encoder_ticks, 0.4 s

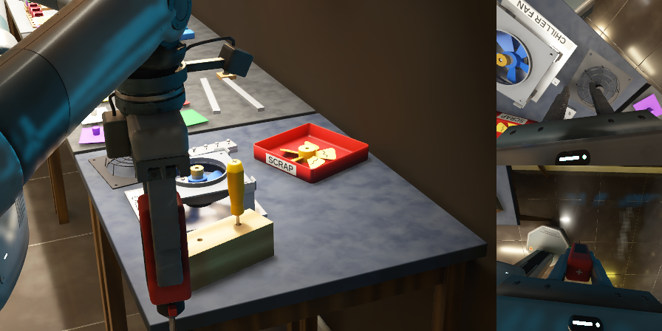R joints 150 63 -111 126 -50 102 -128, 367 -332 357, 0 0 -100, 17 -99 0, 42. L joints 44 118 -62 122 100 -67 -108, 277 622 93, 1 0 -100, -90 44 -1, 50. Torso joints 606. Base. Camera 422 -1021 777, 4 91 -42, 100 -6 -3
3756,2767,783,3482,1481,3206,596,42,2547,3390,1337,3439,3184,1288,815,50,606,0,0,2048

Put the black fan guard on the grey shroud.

3756,2766,784,3481,1481,3207,595,31,2551,3420,1238,3369,3198,1353,825,50,606,0,0,2048
